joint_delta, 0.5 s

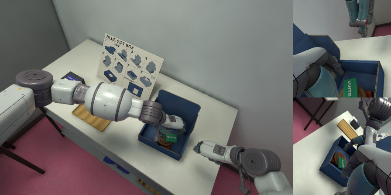R joints 59 58 -57 104 94 -59 -64, 634 -228 148, 25 2 -97, -3 100 1, 23, tips 21 28 153, 23 89 154, 8 54 93. L joints 76 33 -87 102 46 -51 36, 665 -49 95, 3 -1 -100, -74 67 -3, 71, tips 21 -12 153, 30 -103 155, 6 -103 154. Torso joints 552. Camera 264 -98 883, 53 28 -80, 54 -84 7

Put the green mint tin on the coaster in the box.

R500500500500500500500499t500501500i500500500m500500500 L539493459448669589273501t500500500i500500500m500500500
